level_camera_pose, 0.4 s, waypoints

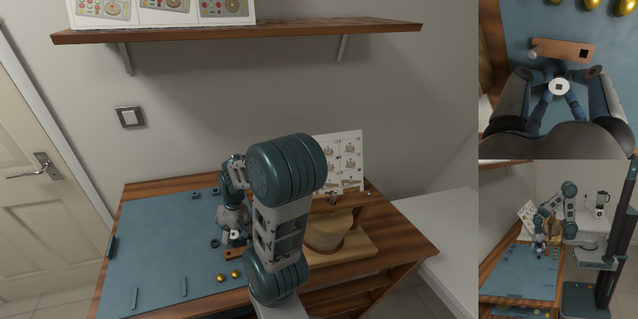R -20 673 434, 0 100 0, -92 0 40, 37, tips 0 -27 158, 29 0 157, 0 30 158, -28 0 158. Base. Head -13 38. Camera 709, 0 62 79, 100 0 0
R495668358500600500408500540037t500500500i500500500m500500500r500500500 B500500500 E500500

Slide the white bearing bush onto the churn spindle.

R495664358500600500409500541020t500506497i491500497m500492496r508500496 E501500
